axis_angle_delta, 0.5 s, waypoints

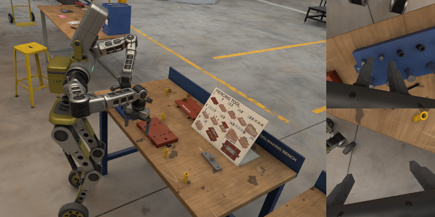R 375 -360 191, 0 0 -100, 87 -50 0, 110. L 308 51 68, 1 0 -100, 4 100 0, 29. Base. Camera 322 -1542 1032, 13 85 -51, 99 -9 10

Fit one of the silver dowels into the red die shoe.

right position: 0.0 0.0 0.0
left position: -0.1 0.2 -2.8; rotation: -0.01 1.00 -0.04 0.5
base: 0.0 0.0 0.0
